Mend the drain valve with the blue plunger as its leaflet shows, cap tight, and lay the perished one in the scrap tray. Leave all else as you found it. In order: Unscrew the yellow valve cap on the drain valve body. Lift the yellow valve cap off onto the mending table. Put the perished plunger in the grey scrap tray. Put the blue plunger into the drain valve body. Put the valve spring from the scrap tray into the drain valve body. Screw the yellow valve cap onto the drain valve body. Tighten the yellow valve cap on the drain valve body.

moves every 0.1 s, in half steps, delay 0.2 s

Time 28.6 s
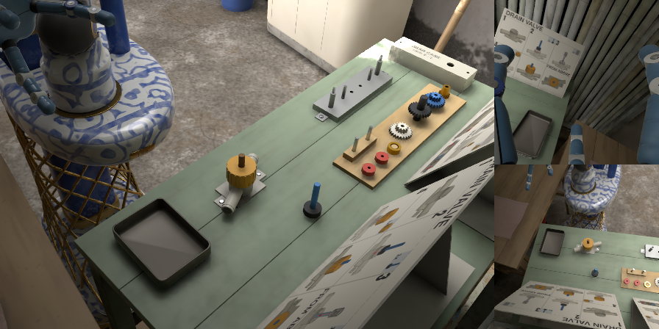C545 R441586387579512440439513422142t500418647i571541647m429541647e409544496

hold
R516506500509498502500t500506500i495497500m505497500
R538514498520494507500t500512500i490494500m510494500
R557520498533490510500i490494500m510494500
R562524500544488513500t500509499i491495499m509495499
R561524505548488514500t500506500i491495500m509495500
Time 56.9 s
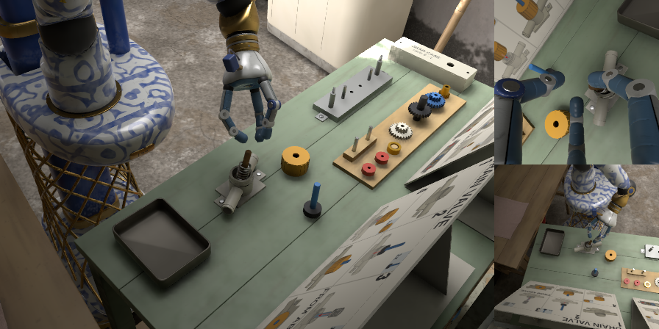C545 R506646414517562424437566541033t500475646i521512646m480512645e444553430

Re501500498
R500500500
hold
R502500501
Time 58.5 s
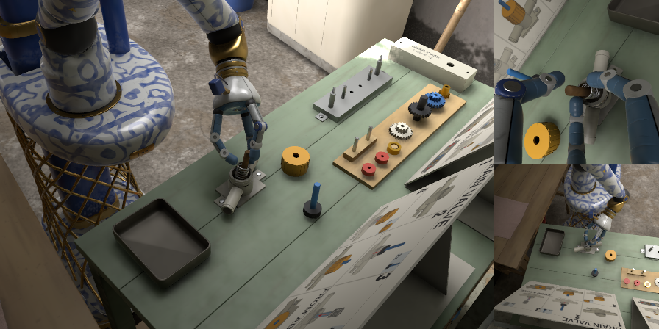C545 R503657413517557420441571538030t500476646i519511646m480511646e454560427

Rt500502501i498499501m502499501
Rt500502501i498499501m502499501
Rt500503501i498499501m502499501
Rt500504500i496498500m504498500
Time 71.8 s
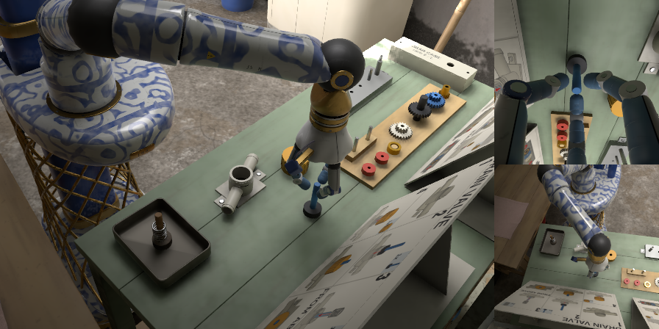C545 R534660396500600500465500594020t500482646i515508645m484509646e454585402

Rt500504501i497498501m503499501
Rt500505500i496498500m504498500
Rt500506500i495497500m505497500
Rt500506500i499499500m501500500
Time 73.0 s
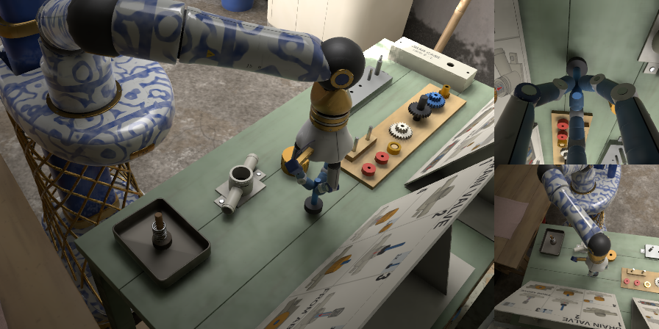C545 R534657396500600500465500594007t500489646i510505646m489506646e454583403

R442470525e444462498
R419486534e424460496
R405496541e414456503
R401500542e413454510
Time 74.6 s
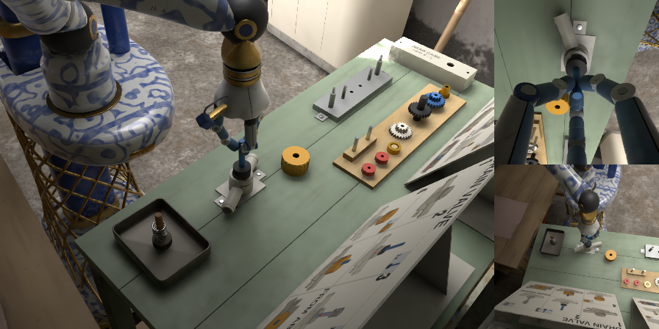C545 R500650410500600500465500594007t500489646i510505646m489506646e422564407

R500530500
R500528500
R500522500
R500512500500502500500
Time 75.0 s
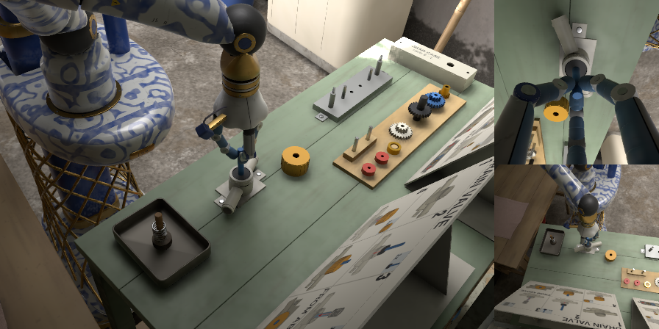C545 R500655410500600500465500594007t500489646i510506647m489506646e423566405

hold
hold
Rt500504498i493497496m506497497
Rt500501499i498499499m502499499
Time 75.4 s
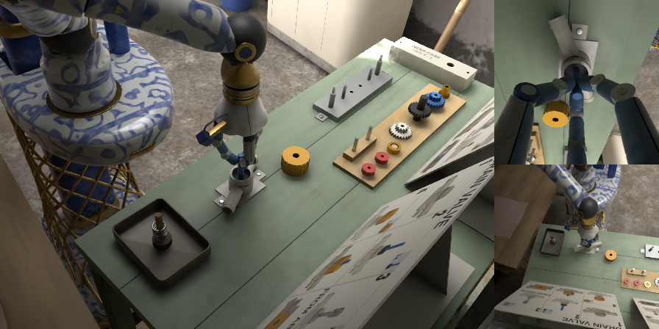C545 R500658410500600500466500594007t500489646i510506646m489506646e424567405

Rt500499500i501500500m499500500
Rt500499500i501501500m499501500
Rt500498500i502501500m499501500
Rt500498500i502502500m498501500
Rt500494500i506504500m495503500
Rt500490500i509506500m491505500
Rt500491500m493504500
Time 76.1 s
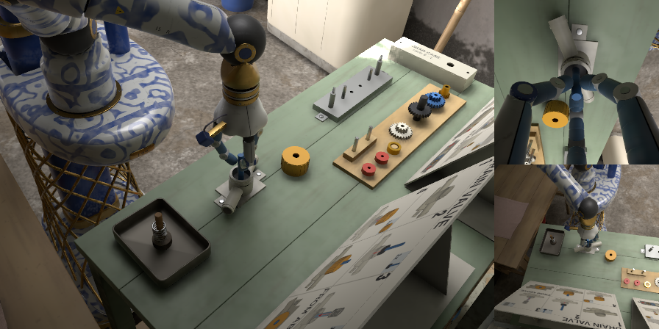C545 R500658410500600500466500594013t500486646i512507646m487508646e424567405

hold
Ri503501500
R500484500t500499500
R500462500
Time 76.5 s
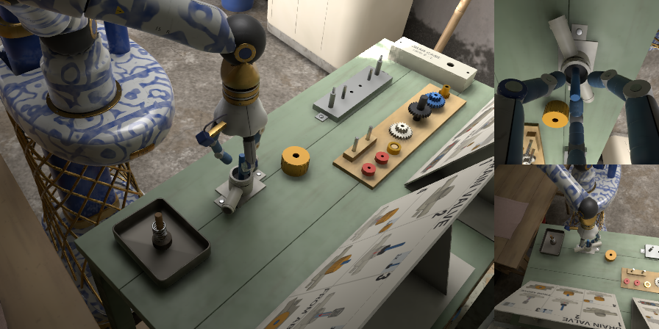C545 R500658410500600500466500594031t500477646i520512646m479512646e424567405

R495452496500502500500
R489454488t500498500i501501500m499501500
R475468471500506500500t500495500i504502500m496502500e468494504
R459486455499512502500e459500499
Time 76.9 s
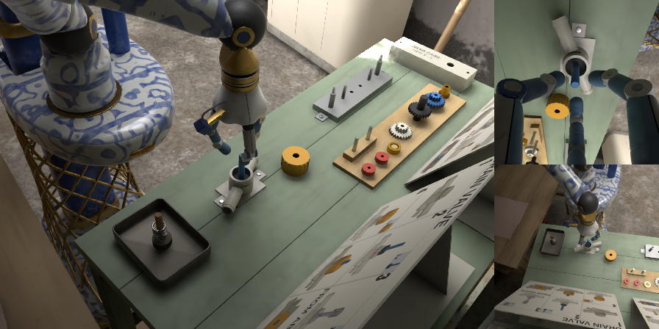C545 R499651410500600500467500594032t500476646i521512646m479512647e422564407

R445500441500516500500m497502500e450500500
R436506430502520501500e445500500
R431506426500524500500e446502502
R433506425499524502500
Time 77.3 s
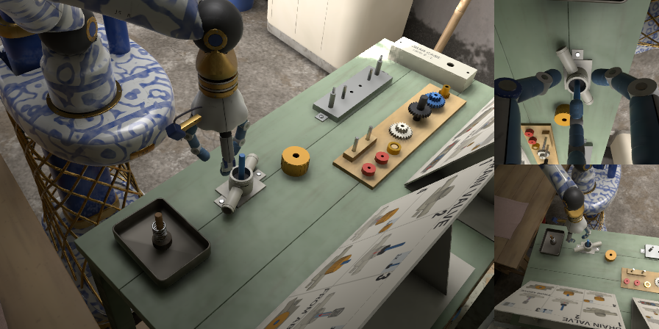C545 R489648399501600500476500597041t500471646i525514646m475514647e413563407

R436504427499522502500
R439504430500520500500
R447504442500514500500
R460504458499508502500
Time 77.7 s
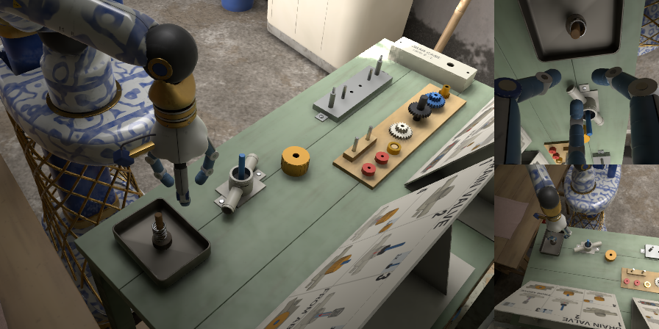C545 R475649384500600500493500600041t500471646i525514646m475514647e402564408

R478502476
hold
hold
hold
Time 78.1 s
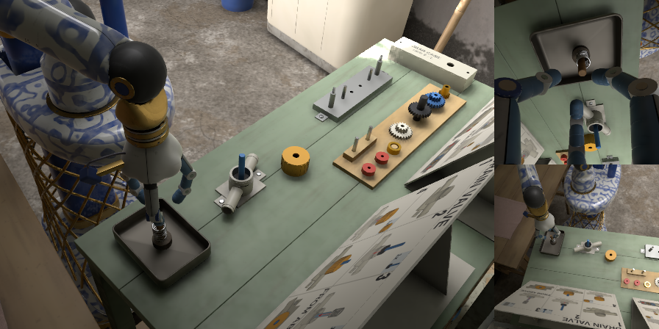C545 R467650376500600500498500600041t500471646i525514646m475514647e396565408

R493514505t500502500i498499500m502499500
R487528510i496498499m504498499
R489544509t500501500i498499500m502499500
R496552505t500501500i497499499m503498499e497520482
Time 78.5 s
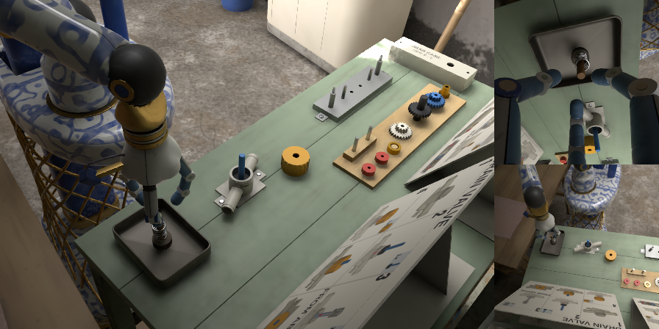C545 R467652377500600500498500600040t500472646i524514646m476514647e396565408

R499550502t500505499i494497498m506496498
R500540500t500501500i499499500m501499500
R500530500i502501501m498501501
R500522500t500500501i501500502m499501502
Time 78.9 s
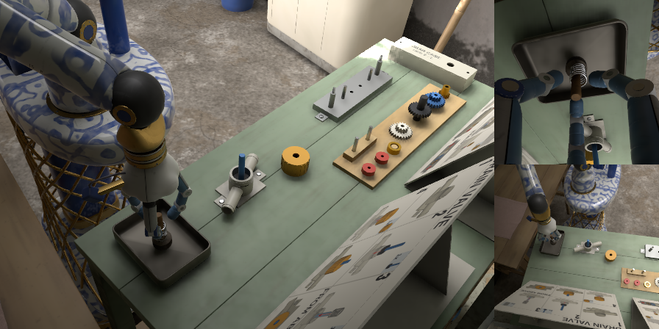C545 R465662378500600500498500600031t500475646i520511645m480511645e396568405

R499512502500502500500t500503501i498499501m503499501
Rt500504500i496498500m504498500
Rt500505500i495497500m505497500
Rt500505500i495498500m505497500
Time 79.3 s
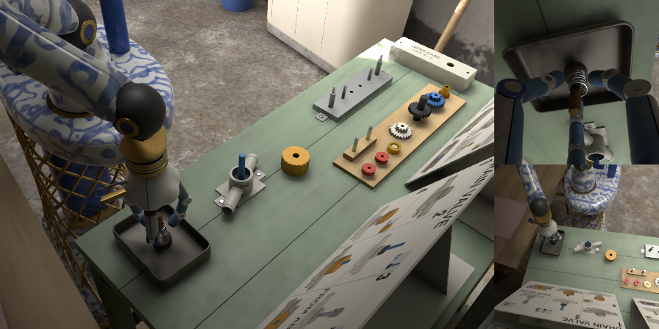C545 R465666378500600500498500600030t500476647i520511647m480512647e396570403

Rt500505500i496498500
Rt500505500i495497500m505497500
Rt500502499i497498498m503498498
Rt500504497i493496496m507496496
R500498500t500505497i492496495m508495495
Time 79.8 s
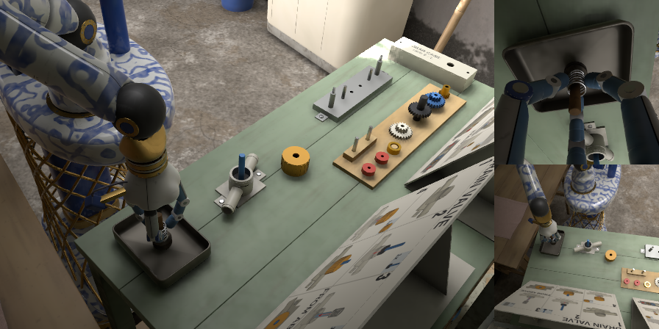C545 R465666378500600500498500600021t500481647i516509647m484509648e396570404

R500478500m508496496
R500456500i493496497
R500444500
R500442500
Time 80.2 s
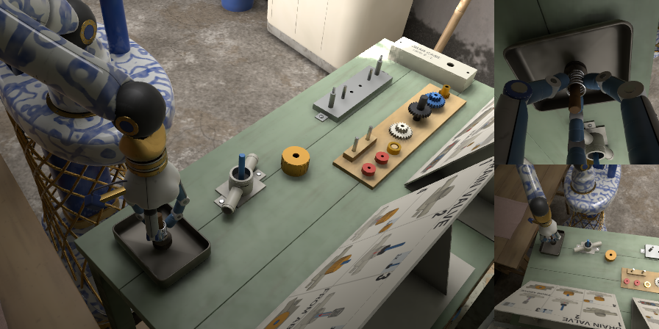C545 R466665378500600500498500600019t500481646i515509646m485508647e396569404

R502438501
R506438505e496484517
R520456520
R537478537
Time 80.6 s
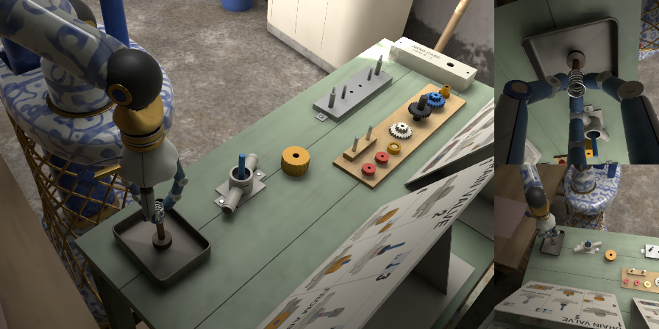C545 R466652378500600500498500600019t500482646i515509646m485508647e395564409

R557490556
R571496571
R579500577
R580500578
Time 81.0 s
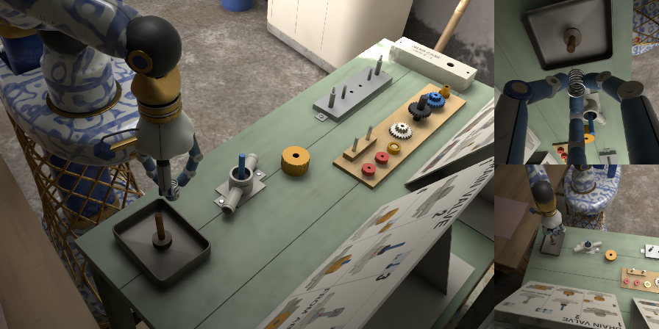C545 R473645385500600500499500600019t500482646i515509646m485508647e400561411

R579500577e565500497
R574500573
R557504556
R540504539501500498500
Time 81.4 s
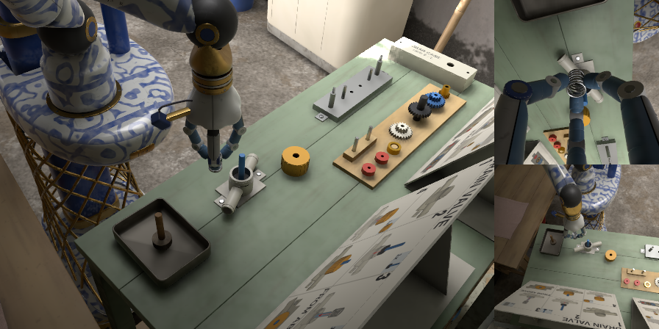C545 R491645402499600499498501600019t500482646i515509646m485508647e414559412

R520502520
hold
hold
hold
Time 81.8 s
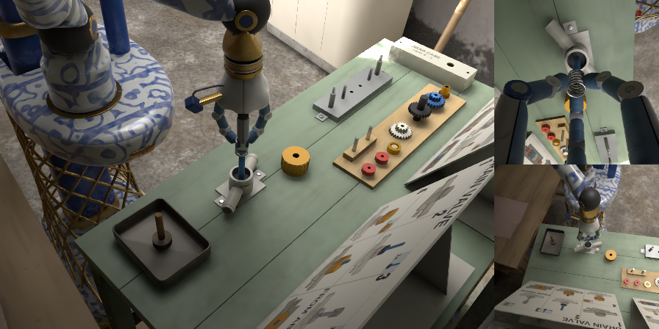C545 R501646410500600499499501600019t500482646i515509646m485508647e423559412

R500510500
R499520502
R502526501
R500532500
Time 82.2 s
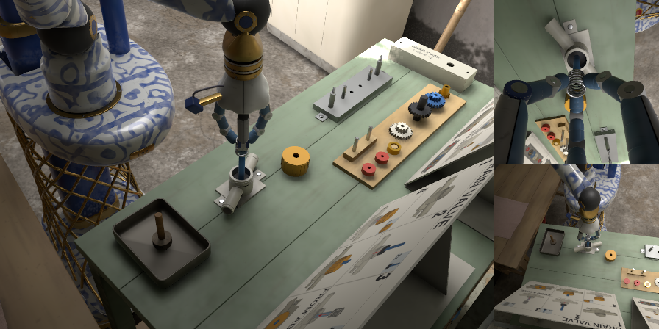C545 R500647411500600500499500600019t500482646i515509646m485508647e423560412

R500542500
R500546500
R500544500
R498540499
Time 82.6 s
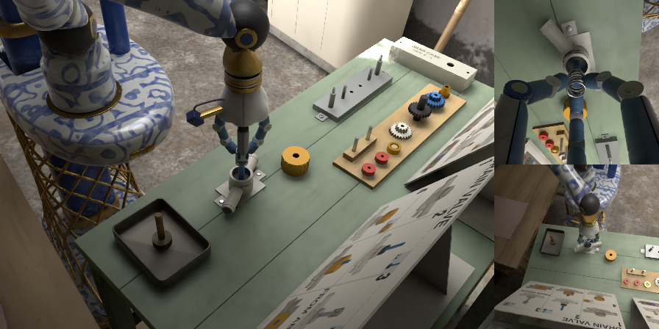C545 R500654411500600500498500600019t500482646i515509646m485508647e425562410

R499530502
R500520500t500504499i495497498m505497498e505512488
R498510499500502500500t500501499i498499499m502499499
Rt500499500i501500500m499500500
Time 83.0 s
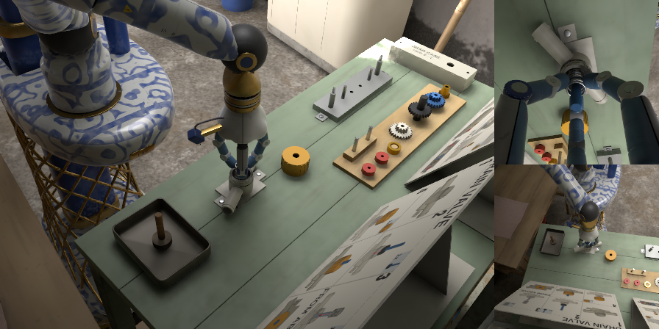C545 R501663411500600500498500600019t500482646i515509646m485508647e428564407

R500500500t500498500i501501500m499501500
Rt500498500i502501500m498501500
Rt500497500i502501500m498501500
Rt500494500i505503500m494503500
Rt500494500i507504500m493504500
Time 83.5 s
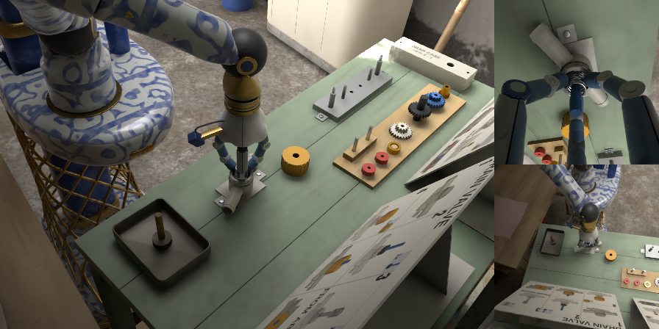C545 R501664411500600500499500600023t500480646i517509647m483509647e428566406

Rt500495500
hold
R500496500
R500474500
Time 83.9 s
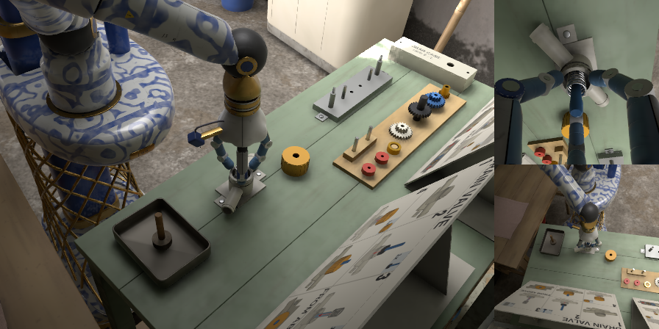C545 R501664411500600500499500600036t500473646i523513647m477513647e428565406

R500450500500498500500
R502432501500488500500
R506430505500478500500t500497500i502502500m498502500
R524448515500466500500t500491500i507504500m493505500
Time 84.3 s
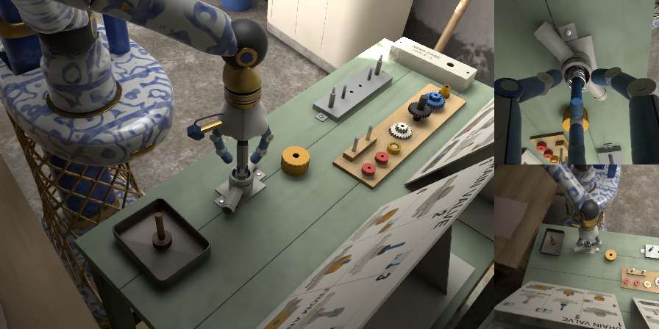C545 R501659411500600500499500600039t500472646i524514647m476514647e426563408

R543472526500452500500t500486500i512507500m488507500
R566488537500430500500
R579496546500412500500
R581506547498408499500
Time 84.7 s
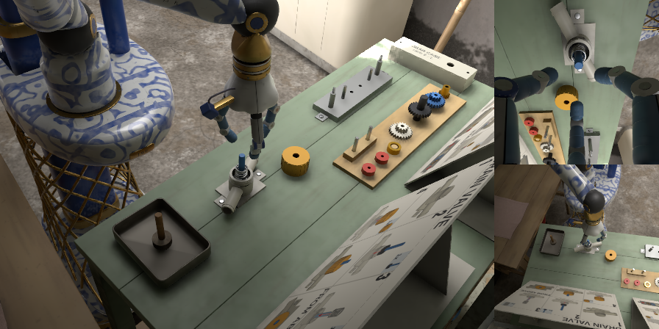C545 R506648413500600500474500597053t500465646i530517647m471517647e428563409

R576516543500412497500e580556486
R558536533500424497500e564556486
R540554524500440497500e547550488
R521556512500458497500e527536489
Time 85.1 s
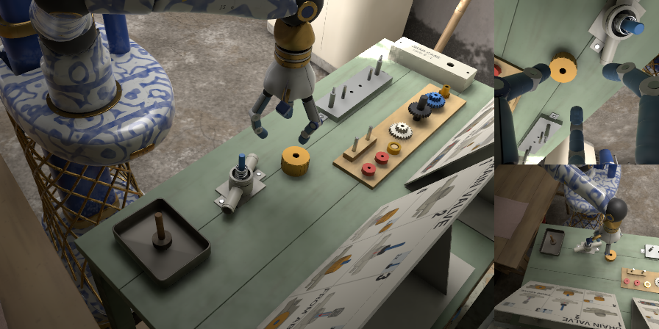C545 R522649423499600500420499561067t500458646i536521647m464521647e445573405

R507548504500474497500e512526489
R500528500498488499500e502514491
hold
hold
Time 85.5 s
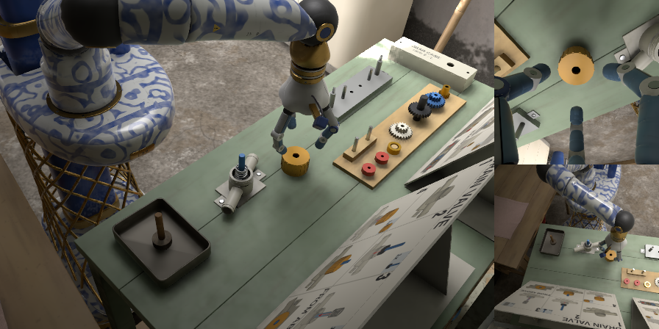C545 R528660426499600500405499530068t500458646i536521647m464521647e452582403

hold
R500520500t500501500i498499500m502499500
R502540501t500505500i493496499m507496499
R502548501t500502500i498499500m502499500
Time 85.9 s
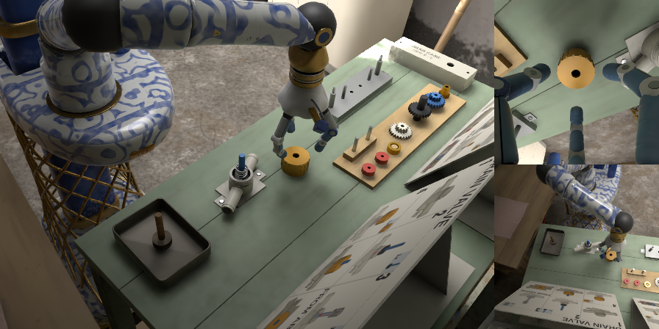C545 R528661426500600500404500529068t500458646i536521647m464521647e452583403

R500546500t500504500i496498499m505497499
R500536500t500500501i501501500m498501500
R499528502t500502500i498499500m502499500
R500514500t500505500i496498500m504498500
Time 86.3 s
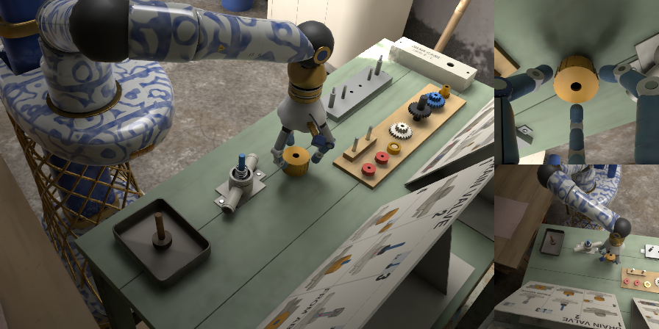C545 R528670426500600500404500529060t500461646i533519646m468519647e455586402

R500504500m504498500
Rt500505500i496498500m504498500
Rt500501500i501500500m500500501
Rt500505498i494496498m506496498
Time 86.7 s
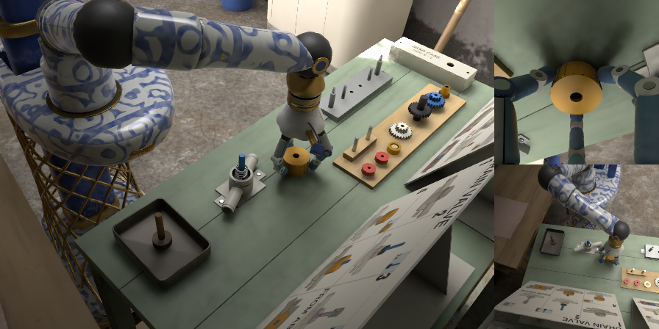C545 R528674426500600500404500529053t500465647i530517646m470517646e455588401

Rt500510497i488493496m513492496
R500496500t500514496i483490494m517490493
R500478500t500513496
R500456500500498500500e489486501
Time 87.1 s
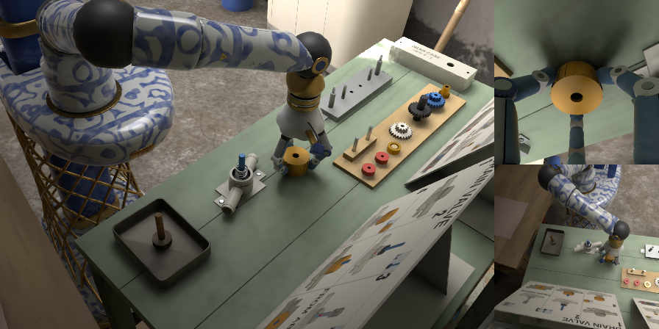C545 R528674426500600500404500529050t500467646i529517646m472516646e455588401

R498430499500492500500e483478504
R497412500500488500500e481468510
R490410494500486500500e475466508
R479422488500484500500
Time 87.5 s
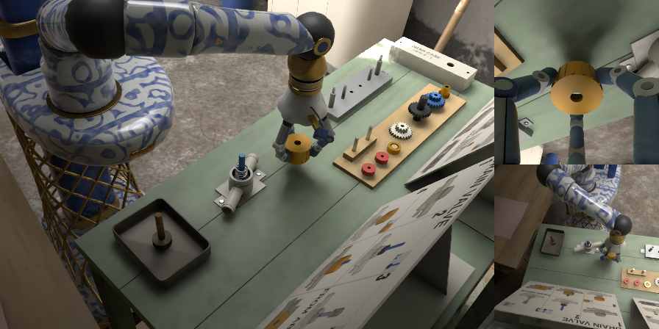C545 R528663426500600500403500525049t500467646i528517646m472516646e453585402

R461444478500482500500
R443464468499480502500
R427482456499480502500
R418494449500480500500
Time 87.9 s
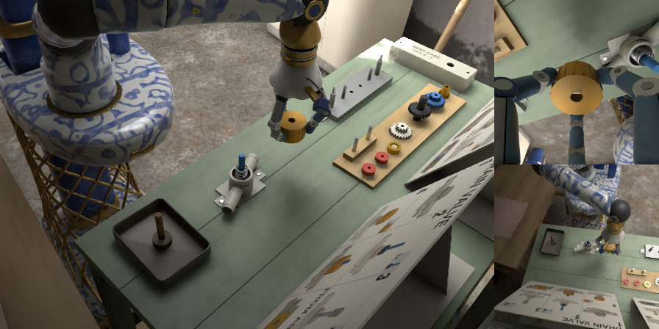C545 R522648423501600500401501513049t500467646i528517646m472516646e446578402

R422502453502482501500e418506476
R434510460500486503500e434512479
R457528474500492503500
R476542488502496501500
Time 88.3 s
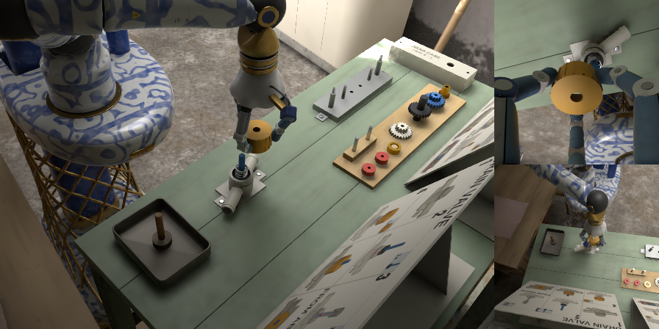C545 R505647413501600500400501499049t500467646i528516646m472516646e428576398

R491544495500498500500
R497536497
R500520500
hold
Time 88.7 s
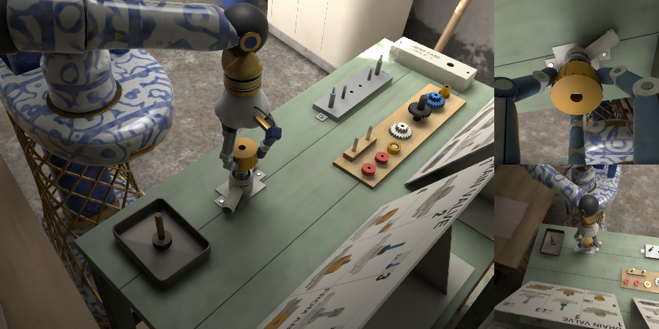C545 R501655410500600500400500496049t500467646i528516646m472516646e422579395

hold
hold
R500504500
R502510501
R500514503
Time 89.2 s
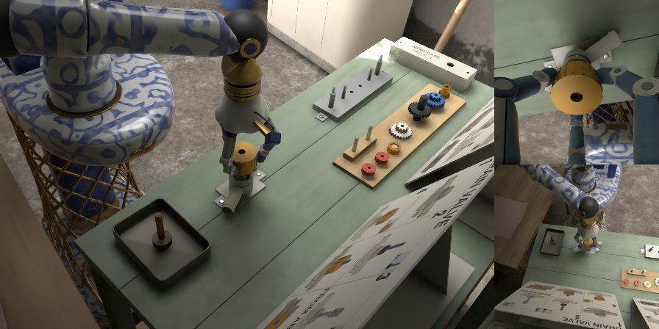C545 R501657410500600500400500496049t500467646i528516646m472516646e422580394

R499512502
R500506500
R500502500
hold
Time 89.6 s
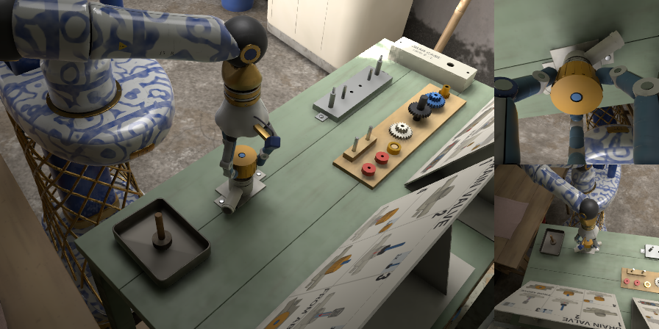C545 R501659411500600500400500496049t500467646i528516646m472516646e423581394

hold
R500510500
R500522500
R500522500
R500514500
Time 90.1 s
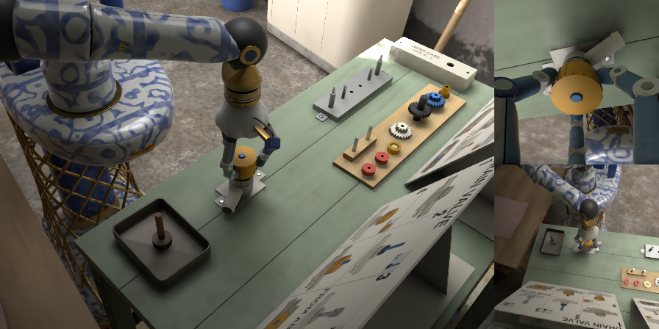C545 R501660411500600500400500496049t500467646i528516646m472516646e423581394

R498508499
hold
hold
R500502500502546501500t500519493i478486490m523488490e503492505
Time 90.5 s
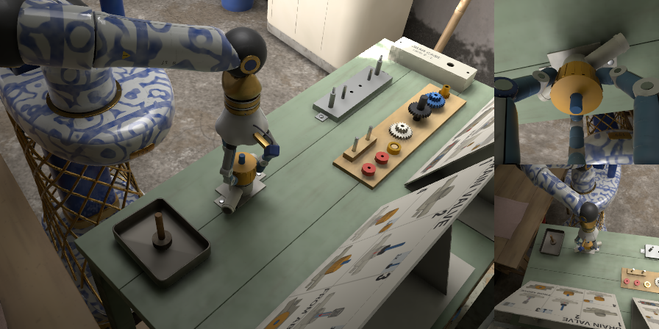C545 R501664411500600500400500495049t500467646i528516646m472516646e424583393

R500502500502592501500t500521492i475485488m526486488
R500502500502610501500
R500502500502612501500m525484488e508464525
R500502500502614501500i474486488
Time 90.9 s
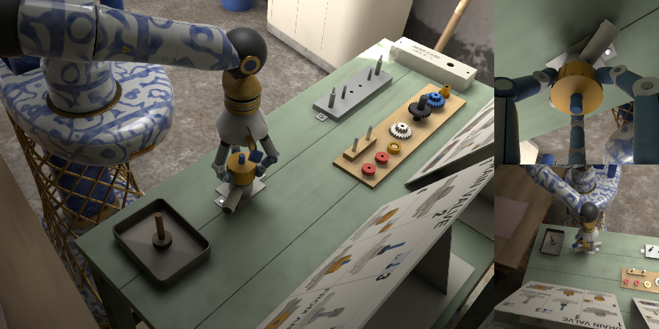C545 R501664411500600500407500538048t500468646i528516646m473517646e424580395

R500502500502612501500
R500502500502612501500e510466529
R500502500502612501500
R500502500502610501500
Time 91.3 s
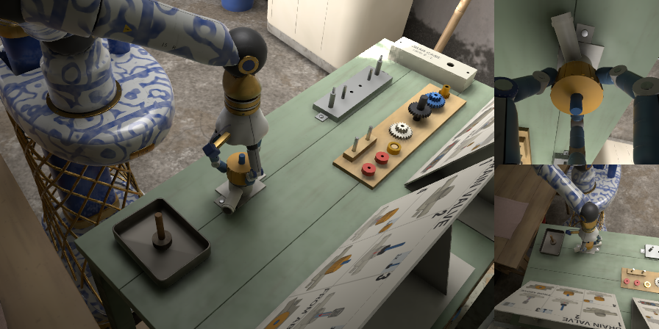C545 R501664411500600499466501594048t500468646i528516646m473516646e426571401

R499502502503610500500
R499502502503612500500e513470532
R500502500504612501500
R500502500504610501500
